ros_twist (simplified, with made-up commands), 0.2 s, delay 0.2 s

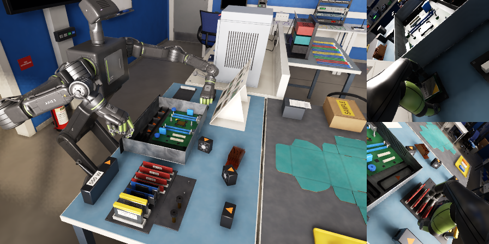R 350 -401 189, 1 0 -100, 97 26 1, 36, tips 15 21 124, 24 72 125, 6 72 125, -10 40 66, -22 39 60. L 543 209 17, 0 -2 -100, 0 100 -2, 43, tips 15 -7 125, 14 -86 125, 6 -43 75, -10 -40 66, -22 -39 59. Base. Camera 787 -1040 745, -23 80 -56, 95 30 3

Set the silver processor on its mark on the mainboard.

right_twist: {linear: {x: 0.000, y: 0.000, z: 0.000}, angular: {x: 0.00, y: 0.00, z: 0.00}}
right_gripper: {position: 0.036}
right_thumb: {thumb_x: 0.000, thumb_y: 0.000, thumb_z: 0.000}
right_index: {index_x: 0.000, index_y: 0.000, index_z: 0.000}
right_middle: {middle_x: 0.000, middle_y: 0.000, middle_z: 0.000}
right_ring: {ring_x: 0.000, ring_y: 0.000, ring_z: 0.000}
right_little: {little_x: 0.000, little_y: 0.000, little_z: 0.000}
left_twist: {linear: {x: 0.000, y: 0.002, z: 0.001}, angular: {x: 0.00, y: 0.00, z: 0.00}}
left_gripper: {position: 0.042}
left_thumb: {thumb_x: 0.000, thumb_y: -0.010, thumb_z: 0.000}
left_index: {index_x: 0.003, index_y: 0.012, index_z: 0.006}
left_middle: {middle_x: 0.000, middle_y: 0.000, middle_z: 0.000}
left_ring: {ring_x: 0.000, ring_y: 0.000, ring_z: 0.000}
left_little: {little_x: 0.000, little_y: 0.000, little_z: 0.000}
cmd_vel: {linear: {x: 0.000, y: 0.000}, angular: {z: 0.00}}
